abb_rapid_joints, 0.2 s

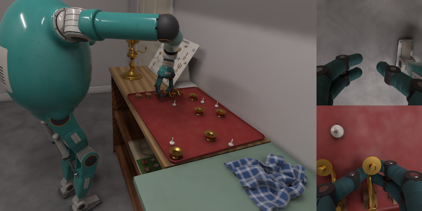R joints 78 80 -89 106 95 -76 -118, 376 -367 865, -18 -6 -98, -92 37 15, 3, tips 0 -10 145, 12 10 146, -12 9 147. L joints 24 44 -97 71 -158 27 -7, 130 330 427, 1 0 -100, 0 -100 0, 20, tips 0 19 146, 12 -18 147, -12 -18 147. Torso joints 486. Base. Camera -337 -1010 1314, 64 60 -48, 71 -70 8
T_ROB_R: MoveAbsJ [77.8,80.2,-88.8,105.5,94.6,-75.7,-118.5], vmax, fine, tool0;
T_ROB_R: g_MoveTo 2.5;
T_ROB_R: Set_thumb [0.0,-10.0,145.4];
T_ROB_R: Set_index [11.5,9.9,146.2];
T_ROB_R: Set_middle [-11.5,9.4,147.3];
T_ROB_L: MoveAbsJ [23.7,43.8,-97.2,70.7,-158.0,27.2,-7.4], vmax, fine, tool0;
T_ROB_L: g_MoveTo 19.9;
T_ROB_L: Set_thumb [0.0,19.3,145.5];
T_ROB_L: Set_index [11.5,-17.7,146.8];
T_ROB_L: Set_middle [-11.5,-17.7,146.8];
Set_torso [486.1];
Set_base [0.0,0.0,0.0];

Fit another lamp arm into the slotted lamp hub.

T_ROB_R: MoveAbsJ [78.1,80.6,-88.5,105.8,95.0,-76.3,-118.5], vmax, fine, tool0;
T_ROB_R: g_MoveTo 0.4;
T_ROB_R: Set_thumb [0.0,6.1,137.9];
T_ROB_R: Set_index [11.5,-1.2,141.7];
T_ROB_R: Set_middle [-11.5,-4.8,141.2];
T_ROB_L: g_MoveTo 20.3;
T_ROB_L: Set_thumb [0.0,19.3,145.2];
T_ROB_L: Set_index [11.5,-17.9,146.8];
T_ROB_L: Set_middle [-11.5,-17.9,146.8];
Set_base [-0.1,0.1,0.0];
